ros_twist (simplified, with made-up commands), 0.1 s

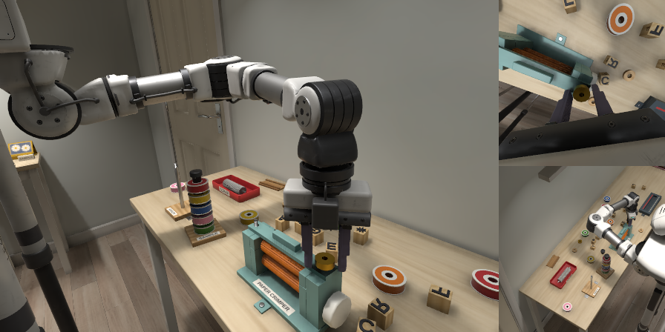R 522 -431 121, -1 -1 -100, 62 -78 0, 37. Base. Camera 252 -650 389, 53 79 -32, 81 -58 -8

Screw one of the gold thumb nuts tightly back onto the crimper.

twist: {linear: {x: 0.000, y: 0.000, z: 0.000}, angular: {x: 0.00, y: -0.01, z: -0.23}}
gripper: {position: 0.000}
cmd_vel: {linear: {x: 0.000, y: 0.000}, angular: {z: 0.00}}
